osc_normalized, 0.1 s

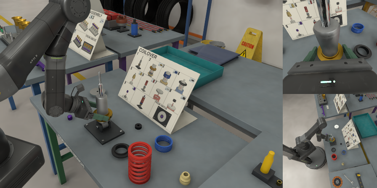R 473 -185 103, 60 -63 -50, -72 -69 0, 85. Base. Camera -267 -629 724, 80 29 -52, 35 -94 2

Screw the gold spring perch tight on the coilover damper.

[-0.001, -0.002, 0.000, 0.003, -0.005, -0.055, -0.27, 0.000, 0.000, 0.000]
